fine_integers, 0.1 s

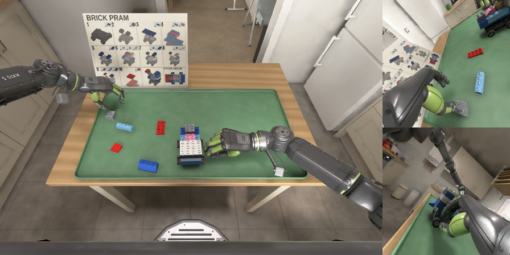R 364 -64 50, -1 69 -72, -2 72 69, 12, tips 15 33 125, 24 60 125, 6 60 125, -10 40 66, -21 39 59. L 574 306 72, 6 -12 -99, -46 88 -13, 47, tips 16 -15 125, 23 -78 126, 6 -77 125, -10 -40 66, -22 -39 60. Base. Head 0 55. Camera 95 1 595, 57 0 -82, 0 -100 0
36380,-6425,5049,309,-29089,-11743,1211,1543,3319,12466,2359,6018,12496,600,6042,12517,-1007,4038,6606,-2130,3945,5941,57445,30603,7188,-7438,30105,-2021,4730,1551,-1532,12481,2325,-7850,12584,620,-7676,12544,-976,-4001,6628,-2160,-3866,5992,0,0,0,-2,9612

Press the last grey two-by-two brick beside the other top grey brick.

36401,-6443,5036,308,-29087,-11750,1190,1543,3326,12412,2360,6036,12501,601,6036,12549,-1012,4060,6584,-2098,3948,5954,56395,31874,7031,-4413,30963,-797,4416,1451,-1732,12481,2327,-7564,12585,622,-7530,12547,-962,-3999,6565,-2127,-3873,6017,2,11,0,23,9601
